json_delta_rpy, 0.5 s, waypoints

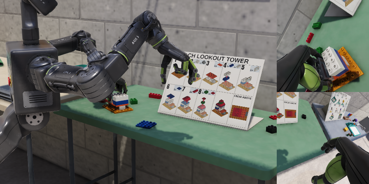R 449 -408 249, 1 0 -100, 92 -39 1, 73, tips 15 3 125, 23 91 125, 6 91 125, -10 41 66, -22 39 59. L 405 138 53, -2 19 -98, -99 -17 -1, 39, tips 15 -12 124, 15 -85 126, 6 -45 63, -10 -43 55, -22 -42 51. Base. Camera -160 -1637 564, 34 90 -25, 93 -36 -1

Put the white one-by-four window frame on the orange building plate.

{"right": {"position": {"x": 0.2, "y": 0.0, "z": -0.2}, "grip": 0.77, "thumb": {"thumb_x": 0.0, "thumb_y": 0.1, "thumb_z": 0.0}, "index": {"index_x": 0.0, "index_y": 0.4, "index_z": 0.0}, "middle": {"middle_x": 0.0, "middle_y": -0.2, "middle_z": 0.0}, "ring": {"ring_x": 0.0, "ring_y": 0.0, "ring_z": -0.5}, "little": {"little_x": 0.0, "little_y": 0.2, "little_z": -0.3}}, "left": {"position": {"x": 0.2, "y": 0.0, "z": -0.3}, "rotation": {"roll": 0.0, "pitch": -0.1, "yaw": -0.1}, "grip": 0.53, "thumb": {"thumb_x": -0.1, "thumb_y": 10.2, "thumb_z": 0.0}, "index": {"index_x": -0.3, "index_y": -6.2, "index_z": 0.0}, "middle": {"middle_x": 0.0, "middle_y": 1.5, "middle_z": 7.7}, "ring": {"ring_x": 0.0, "ring_y": 2.2, "ring_z": 5.3}, "little": {"little_x": 0.5, "little_y": 1.6, "little_z": 4.1}}}
